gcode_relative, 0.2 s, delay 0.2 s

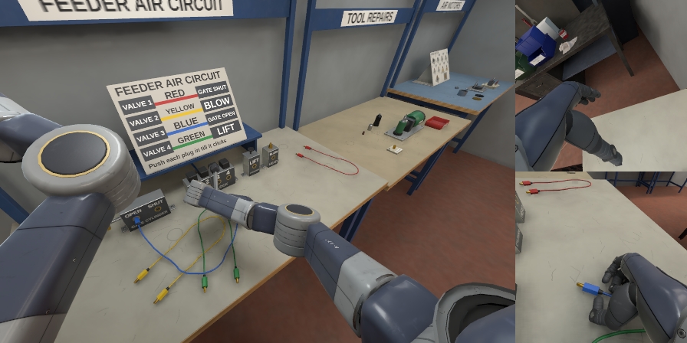R 643 -94 -4, 47 -9 -88, -28 -96 -5, 14, tips 17 26 107, 17 67 106, 6 44 74, -10 41 66, -22 39 59. L 487 450 334, 7 -1 -100, 58 -81 5, 96, tips 15 12 123, 21 -106 124, 4 -106 125, -13 -107 122, -28 -104 102. Base. Camera 116 -20 601, 75 -20 -63, -25 -97 0

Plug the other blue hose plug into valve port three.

T1 G91 G1 X0.0 Y0.0 Z0.0 A0.0 B0.0 C0.0 S8.5
T1 M100 (thumb) 0.0 4.6 0.0
T1 M100 (index) 0.4 -2.9 0.4
T2 G91 G1 X0.4 Y-0.1 Z-0.2
